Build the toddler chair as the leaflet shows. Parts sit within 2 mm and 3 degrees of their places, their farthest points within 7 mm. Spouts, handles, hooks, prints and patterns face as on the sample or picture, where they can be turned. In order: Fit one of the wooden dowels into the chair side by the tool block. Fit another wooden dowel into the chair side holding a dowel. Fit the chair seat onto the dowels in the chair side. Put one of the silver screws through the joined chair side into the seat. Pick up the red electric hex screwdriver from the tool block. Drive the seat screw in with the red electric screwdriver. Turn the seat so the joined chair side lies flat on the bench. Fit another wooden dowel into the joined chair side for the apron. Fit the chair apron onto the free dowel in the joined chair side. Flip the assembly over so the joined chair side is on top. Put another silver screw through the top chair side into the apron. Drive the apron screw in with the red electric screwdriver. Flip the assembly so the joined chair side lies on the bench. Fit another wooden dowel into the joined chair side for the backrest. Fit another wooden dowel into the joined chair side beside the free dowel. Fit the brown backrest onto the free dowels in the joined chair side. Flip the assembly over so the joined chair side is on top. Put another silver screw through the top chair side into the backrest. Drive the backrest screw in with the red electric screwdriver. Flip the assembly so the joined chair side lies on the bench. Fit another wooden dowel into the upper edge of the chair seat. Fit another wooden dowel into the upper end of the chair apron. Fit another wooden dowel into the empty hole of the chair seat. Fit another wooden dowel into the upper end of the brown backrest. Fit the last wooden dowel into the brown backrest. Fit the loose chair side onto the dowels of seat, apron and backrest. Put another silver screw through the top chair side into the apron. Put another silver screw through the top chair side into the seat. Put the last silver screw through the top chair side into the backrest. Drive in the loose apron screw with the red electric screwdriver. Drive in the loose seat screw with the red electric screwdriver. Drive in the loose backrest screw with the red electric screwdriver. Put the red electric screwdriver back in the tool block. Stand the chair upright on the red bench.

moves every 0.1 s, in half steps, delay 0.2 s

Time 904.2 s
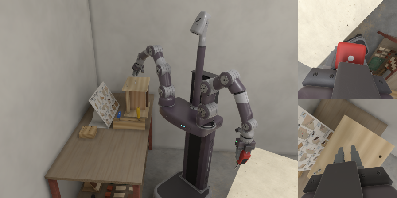C527 R466700763470587538579501561022e513621686 L635734515500600500400500498046e611622550

R441470437500486500500
R431474423500484500500
R424478419500482500500
R423482417500482500500
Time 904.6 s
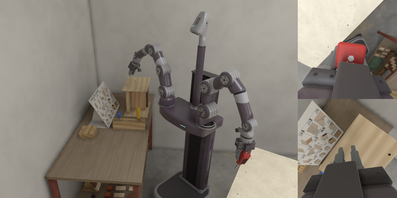C527 R456694752467587536574500568022e512618680 L635734514500600500400500498046e611622550

R421490416499482502500
R422496415499480502500
R422498415499480502500
R421498414499480502500
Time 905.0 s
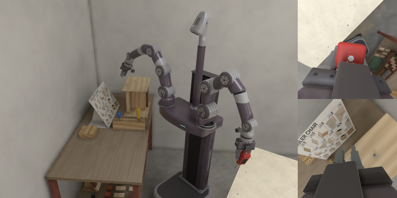C527 R440691734462587531564500577022e508616672 L635734514500600500400500498046e611622550

R421498414500480500500
R421500414500480500500
R421502414499480502500 L500498500
R421500414499482502500
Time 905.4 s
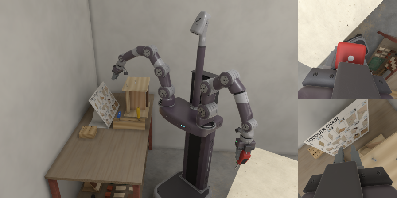C527 R423691715458587526552500585022e502617667 L635734514500600500400500498046e611622550

R421500414499482502500
R422500415499480502500
R422500415499480502500
R421500416499480502500
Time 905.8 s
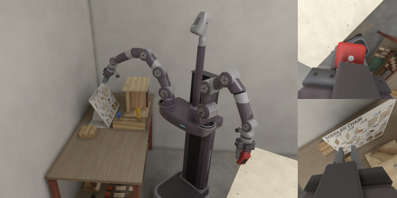C527 R406691697455587520540500592022e494619663 L635734514500600500400500498046e611622550

R422502415499480502500
R424506416499480502500
R429518422499482502500
R434534430501484503500
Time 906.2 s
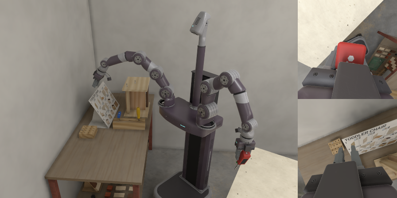C527 R389692678453587513526500597022e483625658 L635734514500600500400500498046e611622550

R441556437501486503500
R447574443499486502500
R451584448499488502500
R456590451499490502500
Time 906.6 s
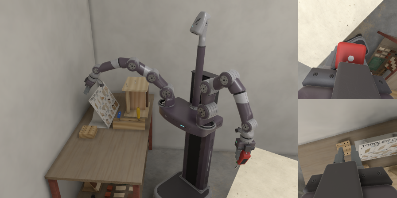C527 R375701663451587508515500599022e472636653 L635734514500600500400500498046e611622550

R461596457499490502500
R465598462501490503500
R473602472501492503500
R482606481
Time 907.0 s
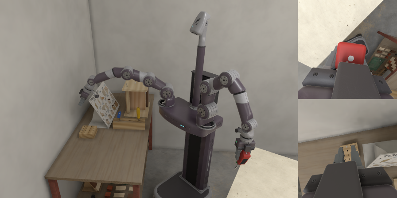C527 R365721652451587504507500600022e461651649 L635734514500600500400500498046e611622550

R489610491499498502500
R497610498
R500600500
R502584501
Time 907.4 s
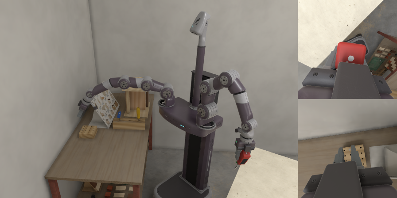C527 R362741648451587502504500600022e455668647 L635734514500600500400500498046e611622550

R503560502
R502538504
R501516503
hold
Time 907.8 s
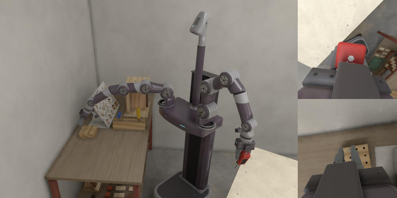C527 R361761648451587502504500600022e453682647 L635734514500600500400500498046e611622550

R502498501
hold
hold
hold
R503496502
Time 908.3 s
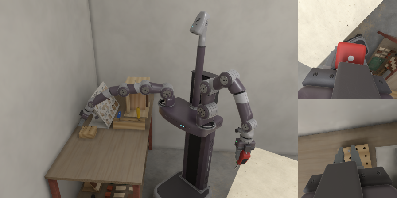C527 R361762648450587502504500600022e453684647 L635734514500600500400500498046e611622550

R504496505
hold
hold
hold
R502504501
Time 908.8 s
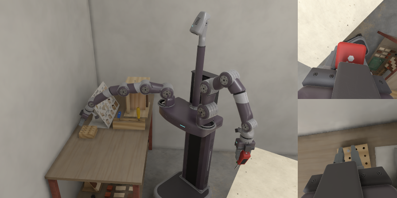C527 R362762649450587502504500600022e453683647 L635734514500600500400500498046e611622550

R500512500
R500522500
R498530499
R498534499499498502500
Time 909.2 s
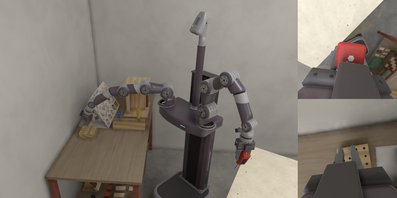C527 R362764649450587502504500600022e453685647 L635734514500600500400500498046e611622550

R501534498
R500528500
R500520500
R502512501
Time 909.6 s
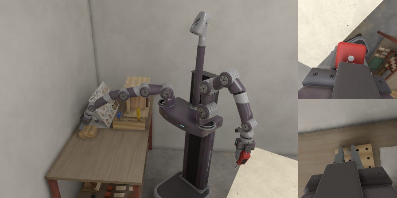C527 R361772648450587501503500600022e453693647 L635734514500600500400500498046e611622550

R502506501
hold
hold
hold
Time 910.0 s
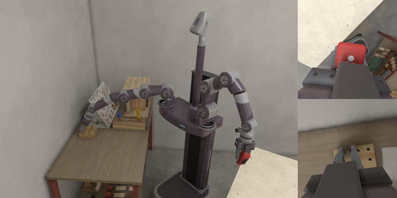C527 R361775648450587501503500600022e454697647 L635734514500600500400500498046e611622550

hold
R502498501500500500478
hold
hold
hold
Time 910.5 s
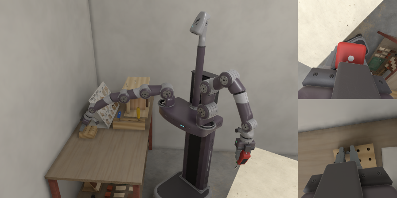C527 R361775648450587501503500600017e454698647 L635734514500600500400500498046e611622550

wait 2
R500492500
R500484500
R502472501
R502460501
R502442501
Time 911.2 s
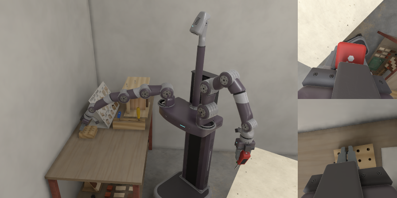C527 R361774648450587501503500600008e453696647 L635734514500600500400500498046e611622550

R502426501
R503412502
R502400501
R503392502
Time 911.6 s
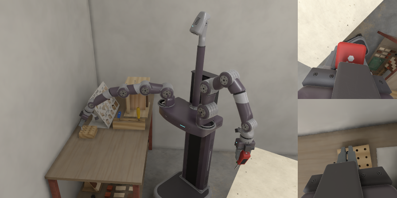C527 R361762648450586501503500600008e453684647 L635734514500600500400500498046e611622550

R505386503
R509386508501502498500
R516388513501504498500
R525392524500508500500
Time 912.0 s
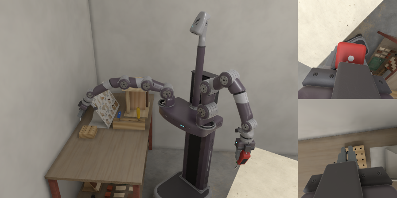C527 R361739648449586501503500600008e456667648 L635734514500600500400500498046e611622550

R536396533498510499500
R544402542498514499500
R550406548501516498500
R554410553501516498500
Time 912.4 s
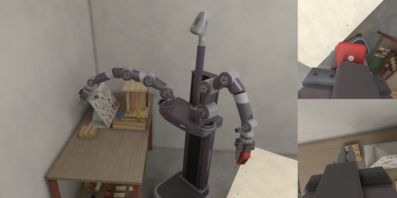C527 R366716653450586504508500600008e462650649 L635734514500600500400500498046e611622550

R557412555499516497500
R561424560501518498500
R566438563501520498500
R572458569500524500500
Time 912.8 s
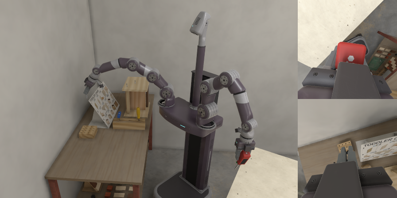C527 R378696664451586510520500598008e474634652 L635734514500600500400500498046e611622550

R577476575498526499500
R584488580499526497500
R586496581501526498500
R586500584501526498500
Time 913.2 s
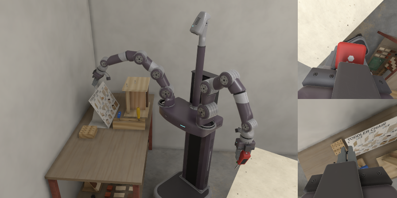C527 R393687678452586517536501593008e487623656 L635734514500600500400500498046e611622550

R586500584501526498500
R587500582501528498500
R587498582501528498500
R587500582499526497500
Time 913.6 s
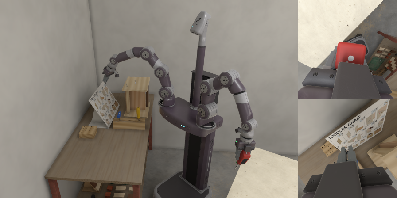C527 R412687696457586526553501585008e499617659 L635734514500600500400500498046e611622550

R587500582499526497500
R586500584501528498500
R587500582501528498500
R587500582501528498500
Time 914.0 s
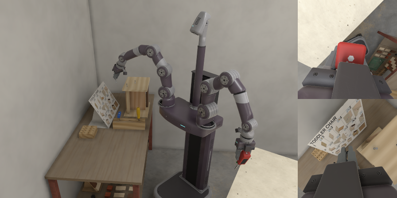C527 R431686713463587534568501573008e508614661 L635734514500600500400500498046e611622550

R587500582501526498500
R587500582501526498500
R587500582501528498500
R587502582501528498500
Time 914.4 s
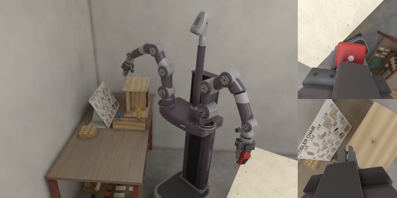C527 R450686731470587540581501558008e514613664 L635734514500600500400500498046e611622550

R588504580501528498500
R588508580501526498500
R587514579501526498500
R585520578501526498500
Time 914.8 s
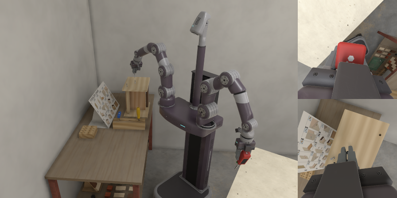C527 R469687748479587545591501541008e517613669 L635734514500600500400500498046e611622550

R582522576501526498500
R569524565501522498500
R555526551501518498500
R537524532503512499500
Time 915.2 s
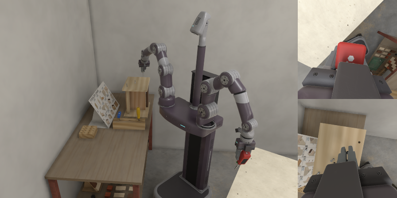C527 R485690763487587548597501525008e519616678 L635734514500600500400500498046e611622550

R518518517503506499500
R506510506
hold
hold
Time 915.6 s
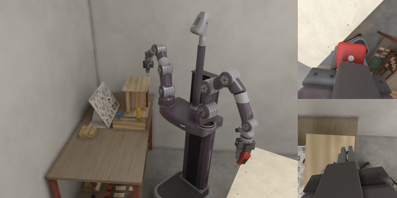C527 R496696773493586550599500514008e520619684 L636734515500600500400500498046e611622550

hold
hold
hold
R497500498
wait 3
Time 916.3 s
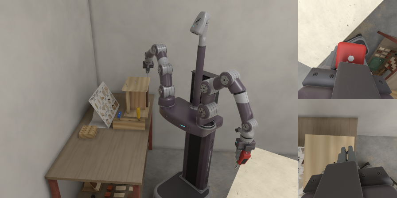C527 R496697773493586550599500514008e520619684 L636734515500600500400500498046e611622550

R499504497
R497508498499500502500
R497512498
R498514499
R498514499497500501500
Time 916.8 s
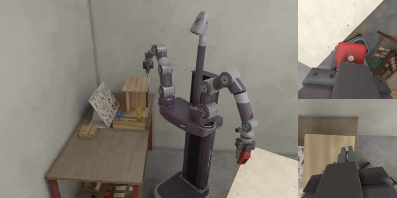C527 R496698773492586550599501514008e520620684 L636734514500600500400500498046e611622550

R497510498
hold
R498500499
hold
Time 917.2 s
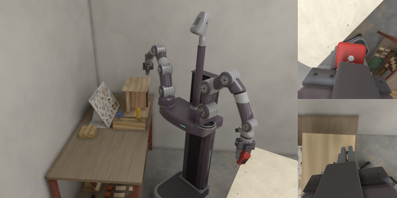C527 R495701773492587548599501514008e520621686 L635734515500600500400500498046e611622550

hold
R498500499
R498502499
R498506499
R500508500
R500510500
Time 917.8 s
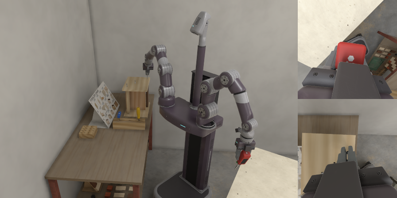C527 R495701773492587548599501514008e520621686 L635734515500600500400500498046e611622550

R498510499
R498508499
R498504499
hold
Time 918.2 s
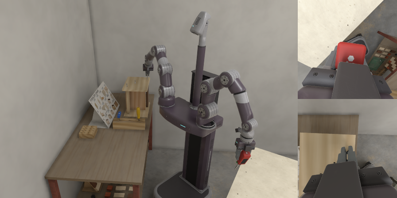C527 R495703773492587548599502514008e519621687 L635734515500600500400500498046e611622550

hold
R498502499
R498504499
R498508499
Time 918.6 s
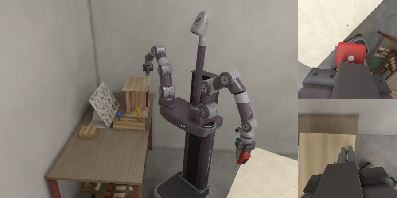C527 R495704773492587548599501514008e519622687 L636734515500600500400500498046e611622550

R498510499
R498512499
R498512499
R498508499
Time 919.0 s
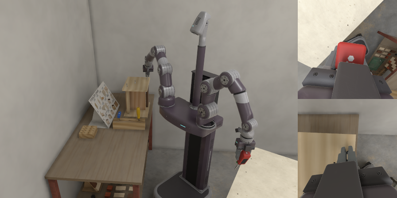C527 R495706773492587548599501514008e519622688 L635734515500600500400500498046e611622550

R498504499
hold
hold
hold
R498502499500500500500
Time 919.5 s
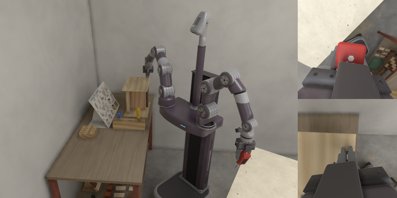C527 R495708773492587549599501514008e519623689 L636734514500600500400500498046e611622550

hold
R498504499
hold
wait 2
R498506499500500500514
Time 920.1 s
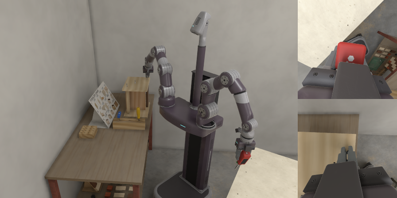C527 R495708773492587549599502514008e519623688 L636734514500600500400500498046e611622550

hold
hold
hold
hold
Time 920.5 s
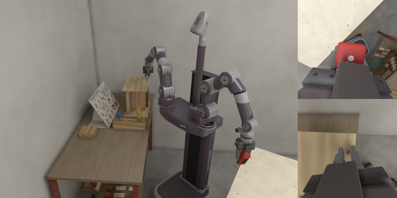C527 R495709773492587549599502514022e519623689 L635734515500600500400500498046e611622550

hold
R498494499
R498486499
R498472499
R498460496498500499500
R494448484497494498500
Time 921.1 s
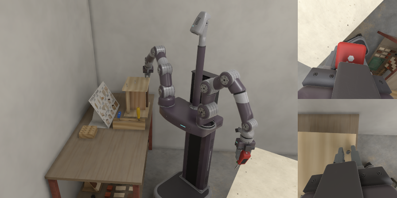C527 R495708773492587549599502514022e519623688 L635734515500600500400500498046e611622550

R489442469498486496500
R480446446494478494500
R475454426492470490500
R469466410492462487500
